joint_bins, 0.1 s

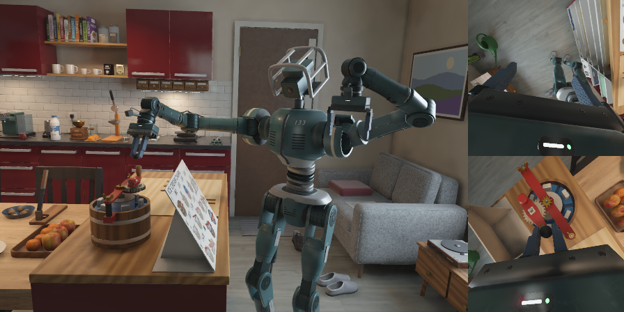R joints 92 45 -70 63 -98 80 1, 655 -340 302, 46 16 -87, 28 -96 -3, 23. L joints 155 67 -117 108 -56 115 -137, 323 339 424, 0 0 -100, 0 -100 0, 110. Torso joints 480. Base. Camera 1427 739 564, -77 -61 -20, -62 78 3

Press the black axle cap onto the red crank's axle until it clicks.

125 121 128 123 128 122 119 24 128 128 128 128 128 128 128 255 128 128 128 128
